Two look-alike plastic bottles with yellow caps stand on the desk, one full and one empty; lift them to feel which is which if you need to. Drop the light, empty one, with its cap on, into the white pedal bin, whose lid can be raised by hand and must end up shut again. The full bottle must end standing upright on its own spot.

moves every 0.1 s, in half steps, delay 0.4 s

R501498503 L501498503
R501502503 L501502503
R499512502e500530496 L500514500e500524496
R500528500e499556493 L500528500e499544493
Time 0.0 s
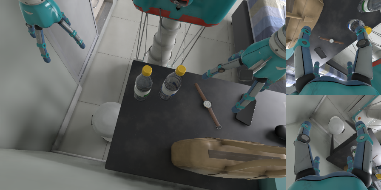C566 R449588333500600501598500482126t500427623i572500623m500572623r428500623e416545396 L569572296500600500402500518126t500573623i573500623m500427623r427500623e633530329

R500544500e497568492 L500542500e501556492
R500550500e498566495 L500548500e503556493
R501550503500500500500e497564497 L501550503500500500500e503556493
R501546503e498560495 L501548503e501558492
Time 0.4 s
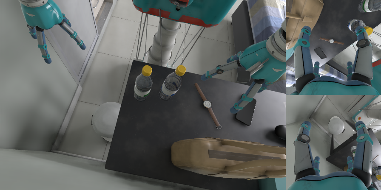C566 R449590333500600501598500482126t500427623i572500623m500572623r428500623e416547396 L569574296499600500402500518126t500573623i573500623m500427623r427500623e633532329

R499544502e498558495 L499544502e501556492
R501542503e498558495 L499542502e501554492
R501540503e498556495 L501540503e501552492
R501540503e498556495 L501540503e501550492
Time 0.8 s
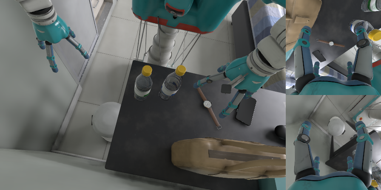C566 R449602333500600501598500482126t500427623i572500623m500572623r428500623e416562395 L569586296500600500402500518126t500573623i573500623m500427623r427500623e633544327

R499538502e498554495 L501538503e501550492
R499536502e498552495 L501534503e501550492
R499526502e499548493 L501526503e500544491
R501512503e499536493 L501512503e499528493
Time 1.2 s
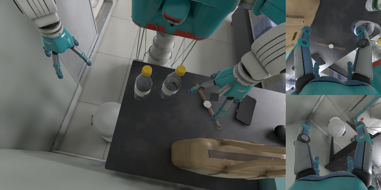C566 R449612333500600501598500482126t500427623i572500623m500572623r428500623e415574394 L569596296500600500402500518126t500573623i573500623m500427623r427500623e633556325

Re500518496 Le499510497
hold
hold
L499500502
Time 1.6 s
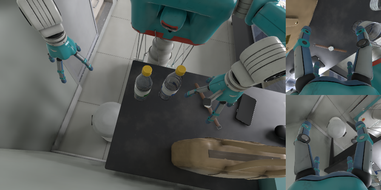C566 R449619333500600501598500482126t500427623i572500623m500572623r428500623e415585393 L569603296500600500402500518126t500573623i573500623m500427623r427500623e634567323

hold
R504508500497494501500
R510524498493484501500e495498511
R515542496488474501500e493498516 L502498501e505492502
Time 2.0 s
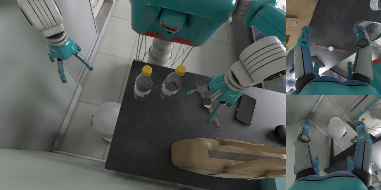C566 R449619333500600501598500482126t500427623i572500623m500572623r428500623e415587392 L569603296500600500402500518126t500573623i573500623m500427623r427500623e634568323

R517550497486470502500 L504498502e507484505
R519554497486468502500 L505496502
R519556497486466502500 L505498502
R519556496486466502500 L506498501
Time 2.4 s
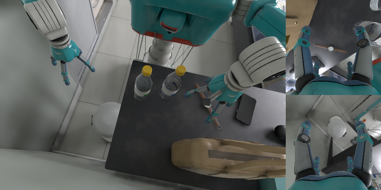C566 R450623332499600498600501490126t500427623i572500623m500572623r428500623e414588393 L568603296500600500402500518126t500573623i573500623m500427623r427500623e634568323

R519554497486466502500 L508498501
R519554497486466502500 L508498501
R519556497485468504500 L508498501
R519556497486468502500 L510496502
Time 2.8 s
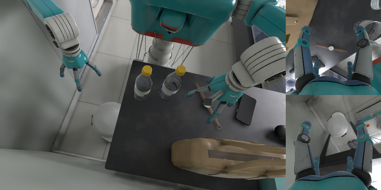C566 R454635331499599487599503515126t500427623i572500623m500572623r428500623e413591396 L570603296500600500402500518126t500573623i573500623m500427623r427500623e635566324

R519554497486466502500 L513496501
R519554497486466502500 L513498501
R521554498486466502500 L513498501
R521554498486466502500 L513498501
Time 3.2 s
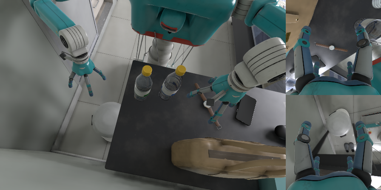C566 R458648330501597477592508539126t500427623i572500623m500572623r428500623e413597399 L571603296500600500402500518126t500573623i573500623m500427623r427500623e636566324

R519556497486468502500 L514498502
R519554496486468502500 L514498502
R521554496485466504500 L513496501
R521554496483466503500 L513496499
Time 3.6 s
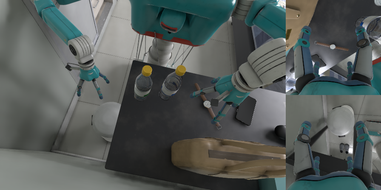C566 R463660329507595468579514560126t500427623i572500623m500572623r428500623e413604401 L574603296500600500402500518126t500573623i573500623m500427623r427500623e639566324

R521554496486466502500 L515496500
R524552495486468502500 L514498502
R525552493486468502500 L514498502
R526552496486466502500 L514498502
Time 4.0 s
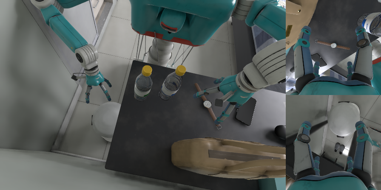C566 R467673327514591461561523576126t500427623i572500623m500572623r428500623e414610403 L577603296500600500402500518126t500573623i573500623m500427623r427500623e641566325

R527550494486466502500 L515496500
R529550493486468502500 L515496500
R531548494486468502500 L513498501
R532546492486468502500 L513498501
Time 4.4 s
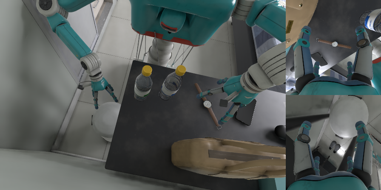C566 R473685326523587457540532586126t500427623i572500623m500572623r428500623e416617403 L580603296500600500402500518126t500573623i573500623m500427623r427500623e644566326

R535544491486466502500 L513498501
R537544490486466502500 L510496502
R537542490486468502500 L510496502
R539540491486468502500 L510496502
